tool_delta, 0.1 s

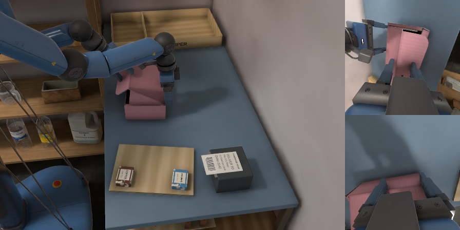R 1 830 978, 8 100 0, 1 0 -100, 90. L -163 759 1008, 60 80 1, -80 60 -1, 45. Base. Camera 902, 1 69 72, 100 -2 0

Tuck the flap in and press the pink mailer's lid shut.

R499499502500499500499 L500492519501500500499 B500500500
